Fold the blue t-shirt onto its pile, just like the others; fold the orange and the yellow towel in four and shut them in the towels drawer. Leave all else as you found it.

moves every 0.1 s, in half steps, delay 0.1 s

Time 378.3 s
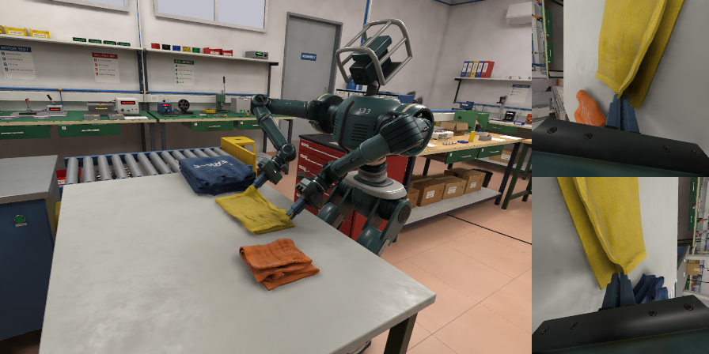C519 R490607524434565462444424467003e492531599 L523608467434564462556577533003e586529434

R504512506 L502514500
R504512508 L500512500
R502510508498498502500e500500498 L500508500
hold
R500500500500500500500
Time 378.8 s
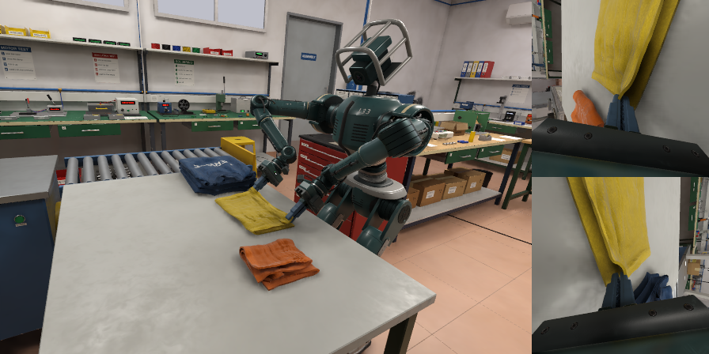C519 R491610526434564461445423468003e492532598 L523611467434564461556577532003e585531434

hold
hold
hold
L500500500
R500500500500500500510 L500500500500498500510
R500500500500500500505 L498500500500498500505
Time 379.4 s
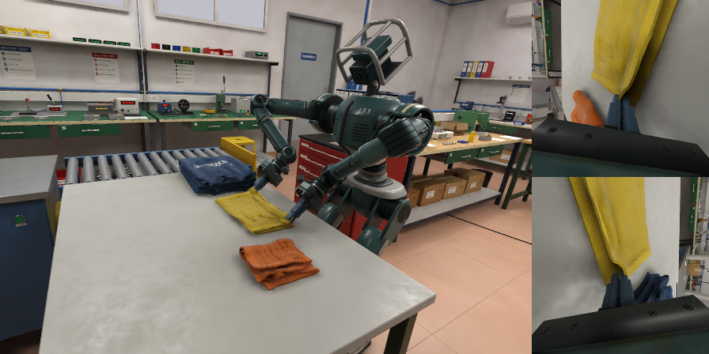C519 R491610526434564461445423467003e492531598 L523611467434564462556577533003e585531434

R500498500500500502509 L498500500498500500507
R498498500 L498498500
R500498498500500500505 L500496500500500500511
R500496498 L500496500
Re499510510
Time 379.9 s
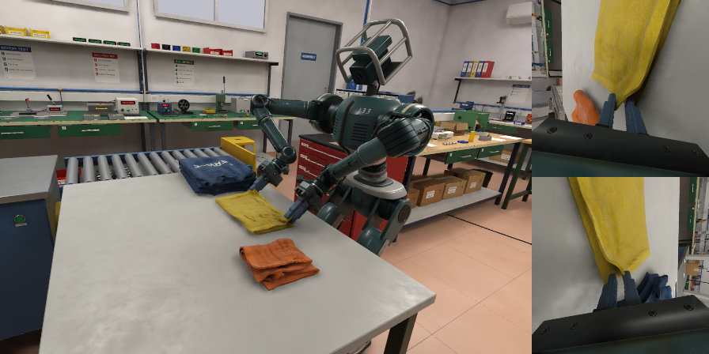C519 R490610526434564461445423467015e492531598 L523611467434564461556577532018e585531434

L498498500
hold
R500500500
hold
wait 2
R508500506 L510500505
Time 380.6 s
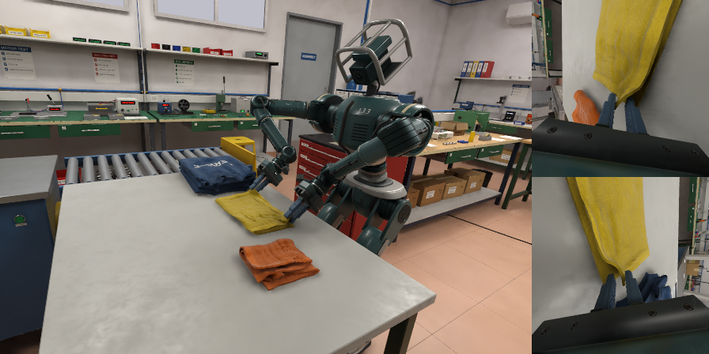C519 R490609526434564461445423467018e492532599 L523610467434564461555577533018e585530434

R515498513e500492498 L520500509
R523496517e501478486 L527498512
R527494520e501472480 L531496512
R525494519502500498500e503484490 L531494510
R521492515e500498506 L528492508502500498500
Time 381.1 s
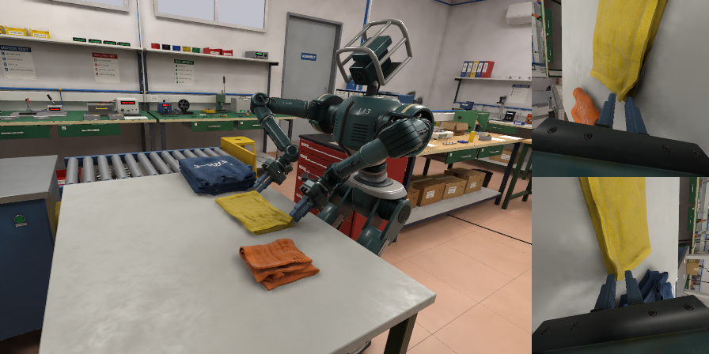C519 R495609530434564461445423467018e492529597 L528610469434564461555577533018e586531434

R517486513504502494500e499506526 L522486505504500494500
R513478511507502490500e498502542 L518478503507500490500
R510470509507500488500e502492542 L516470501507500488500
R508466508507500488500e504478534 L514464501507500488500
R504468504507500490500 L508468498505500490500
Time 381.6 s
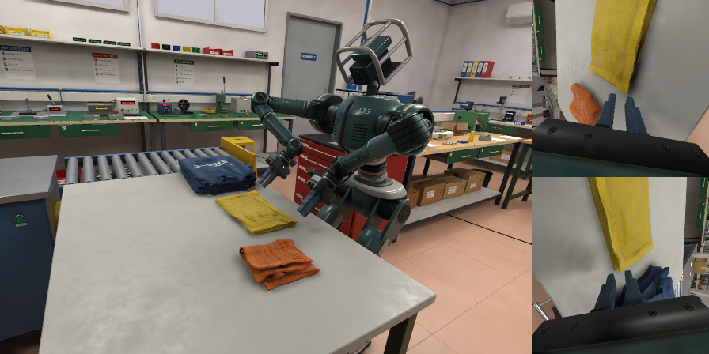C519 R499604533438570464440428465018e493528604 L534605471438570464560572536018e590526432

R500474502504500492500 L504476496504500492500e522484493
R498486500 L500486498
R500496500
L500500500
hold
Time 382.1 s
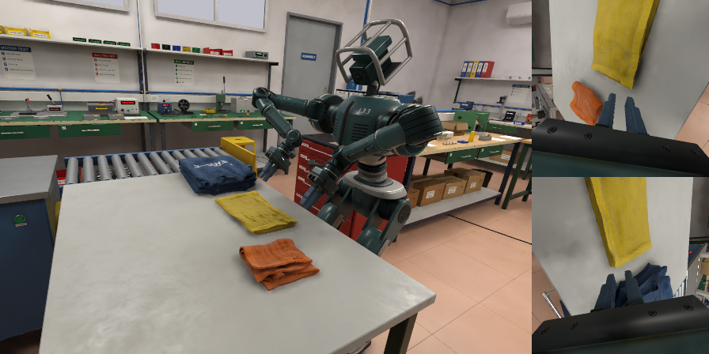C519 R500598534442574466436433462018e494524607 L535600470442574466564567538018e595521430

L500500500500500500503
R498496500500500498500 L494498502498506496500
R498492502502500498503 L486494503497512490506
R496486504502500496500 L478490503495518484500
R496484506502500494500 L472488504495522480505
R494482506502500496500 L468486506495524478500
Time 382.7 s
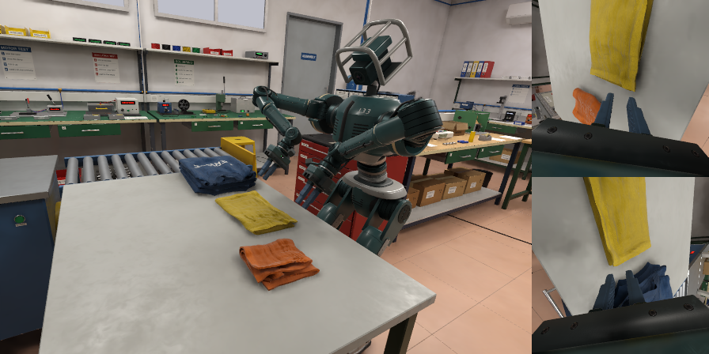C519 R499596534444576467434435462021e494522609 L532598471446578470573562529029e594518431

R494482506502500496500 L467488508495526478505
R494482506502500494500 L469490508495526478500
R496482506504500494504 L469492508493526478505
R494482506504500494500 L469492508493524478500
R494484506502500494504 L469494508495524478505
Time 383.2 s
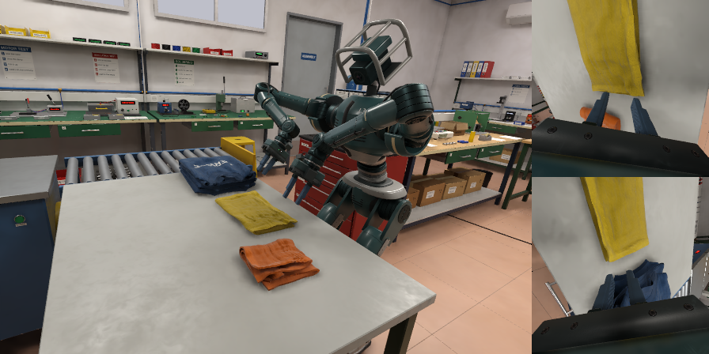C519 R498592536447579469432439460022e496518614 L524596473456587477588547510039e590509437

R496484506502500496500 L469496510495526478500
R496486508502500496500 L471498512495526480503
R494486508504500494500 L471500512497528482500
R493486510504500494500 L469502514499530484503
R493486510502500494500 L469502514501532486500e479504515
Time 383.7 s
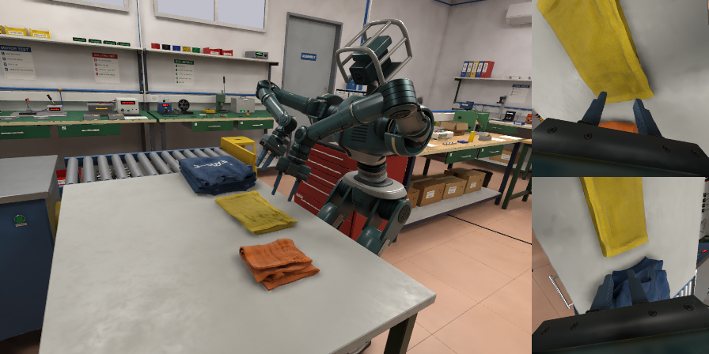C519 R497588538451582471429443458026e498515618 L516595476469593482595529486047e583507442

R493488510502500494503 L469502516501532486503e477506517
R493486510504500494500 L467502516499532488500e475516515
R493486510504500494500 L469506516499532488503e473522514
R493488512502500494500 L469506516501532486500e471522518
R493488512502500494500 L469506518501532486504
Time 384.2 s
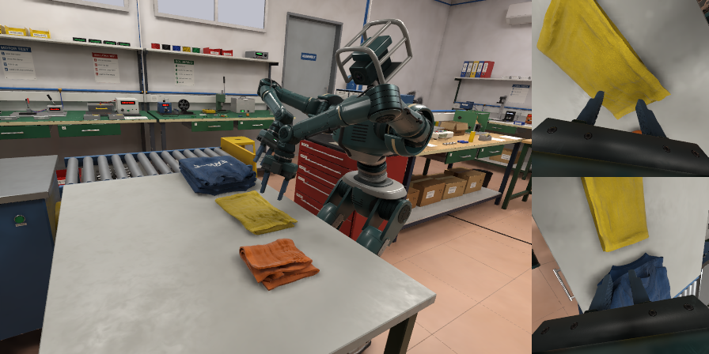C519 R495584541456586474426449456029e500513623 L507596481478597491588516456056e576511447

R493488512504500494500 L469508518501532486500
R493490510504500494503 L471508516499530486503
R491490510504500494500 L473510516499530486500
R493490510504500494503 L473512516501532488500
R495490510502500494500e508492508 L475512515501532488500
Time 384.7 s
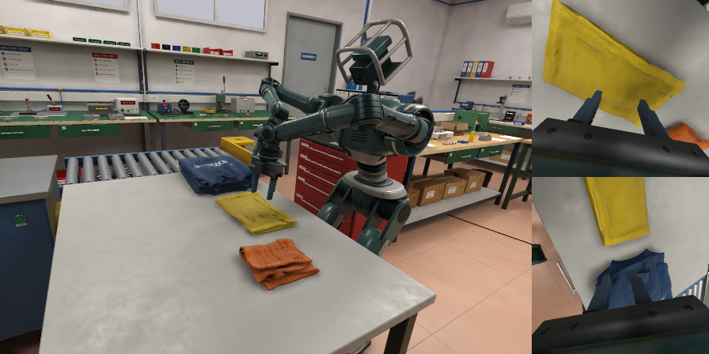C519 R493581543461589477423454455032e502512627 L500597485489599495575506435063e568518453

R496490508502500496500 L477516513501530488500
R494492508 L479534513501528490500
R494494508 L483550511502524492503
R496496506 L488552507502518494500
R500496504 L492540504502512496500
